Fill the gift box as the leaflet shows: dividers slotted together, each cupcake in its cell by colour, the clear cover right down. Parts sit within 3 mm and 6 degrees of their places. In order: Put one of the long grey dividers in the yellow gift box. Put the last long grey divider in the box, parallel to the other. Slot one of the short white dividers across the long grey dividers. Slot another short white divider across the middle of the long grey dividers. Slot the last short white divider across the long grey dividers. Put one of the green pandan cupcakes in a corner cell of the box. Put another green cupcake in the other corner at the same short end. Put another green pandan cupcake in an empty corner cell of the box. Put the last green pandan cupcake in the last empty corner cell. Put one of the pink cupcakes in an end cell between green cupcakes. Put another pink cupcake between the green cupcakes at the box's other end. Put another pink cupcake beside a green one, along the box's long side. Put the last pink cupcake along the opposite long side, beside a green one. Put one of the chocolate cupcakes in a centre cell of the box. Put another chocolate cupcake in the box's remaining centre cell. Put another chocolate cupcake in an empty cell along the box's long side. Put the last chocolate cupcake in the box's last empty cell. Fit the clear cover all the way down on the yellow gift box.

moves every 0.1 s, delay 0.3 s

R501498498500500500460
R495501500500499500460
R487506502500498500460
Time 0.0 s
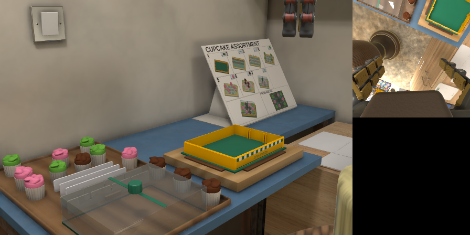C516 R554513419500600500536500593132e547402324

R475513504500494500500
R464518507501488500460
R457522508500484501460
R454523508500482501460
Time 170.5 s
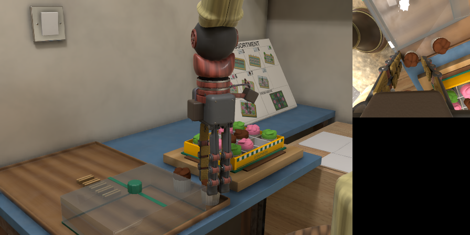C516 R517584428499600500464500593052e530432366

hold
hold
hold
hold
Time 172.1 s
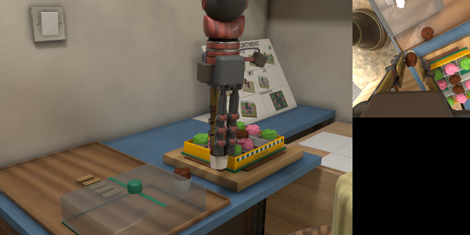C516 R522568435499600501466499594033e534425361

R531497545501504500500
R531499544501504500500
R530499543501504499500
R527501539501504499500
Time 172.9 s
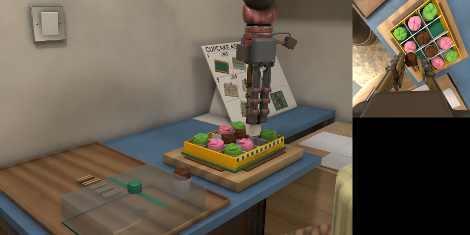C516 R547563474500600499477501597032e546442383

hold
hold
R501498498501500500500
hold
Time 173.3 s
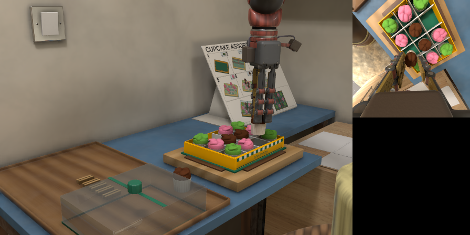C516 R552565482499600500479500598033e548448388

hold
hold
R500505499
R500513499
R500521498
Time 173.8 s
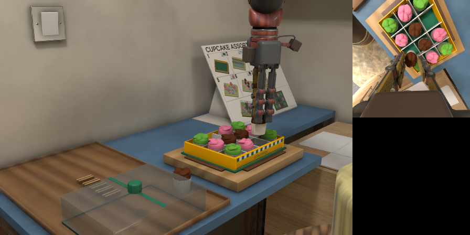C516 R552565481500600500479500598033e548447387

R500522498
R500517498
R501511499
R501507498
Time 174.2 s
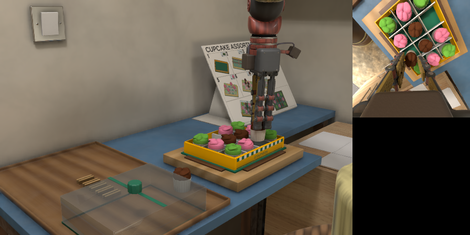C516 R552569482500600500479500598033e548450389

R501505498
R500502499
hold
hold
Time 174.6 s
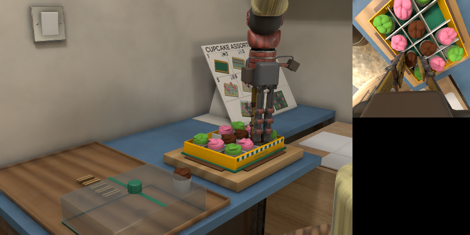C516 R552577481500600500479500598033e548454391

R501499499
hold
hold
hold
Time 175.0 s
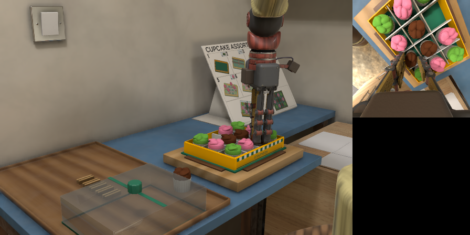C516 R552578481500600500479500598033e548454391

R501498498
hold
hold
hold
R500498499500500500510
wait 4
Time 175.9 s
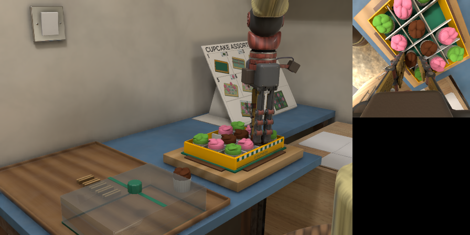C516 R552578481500600500479499598033e548454391

hold
hold
hold
hold
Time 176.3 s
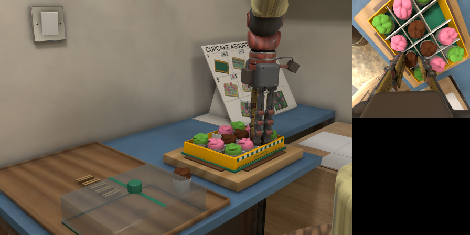C516 R552578481500600500479500598040e548454391

hold
R501493499
R499487498
R493483493500499500500
R485483486500498500509
R473486476500495500500
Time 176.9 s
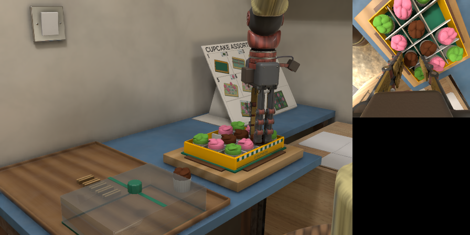C516 R552576482500600500479500598043e548454391

R463489469500492500500
R459493465499490500500
R458495465499490500500
R458498465500490500500
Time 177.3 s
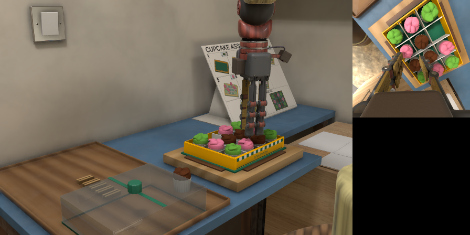C516 R543570474500600501474499596043e545446386

R458499465500490500500
R459499465499490501500
R460500466499491501500
R465502470499492501500
